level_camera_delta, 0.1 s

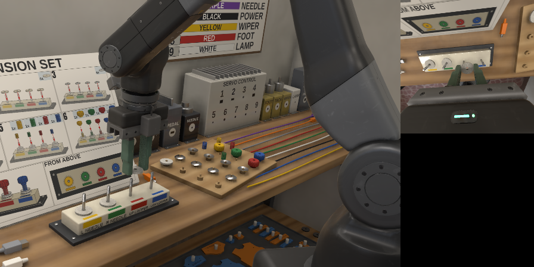R -81 396 860, 1 100 0, 69 -1 73, 29. Base. Camera 492, 4 34 94, 99 -11 0

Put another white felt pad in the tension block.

R495508492499500500487 B500500500
